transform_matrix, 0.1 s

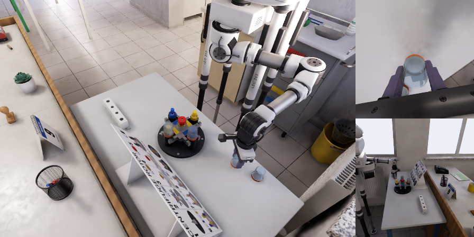R 532 321 42, 0 0 -100, -68 -73 0, 41. Base. Camera 1035 432 774, -51 -44 -74, -68 74 2
matrix: 0.734 -0.679 -0.002 0.532 -0.679 -0.734 0.004 0.321 -0.005 -0.002 -1.000 0.042; gripper: 0.041
base: 0.000 0.000 0.000

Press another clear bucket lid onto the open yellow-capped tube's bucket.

matrix: 0.734 -0.679 -0.003 0.532 -0.679 -0.734 0.004 0.318 -0.004 -0.001 -1.000 0.088; gripper: 0.031
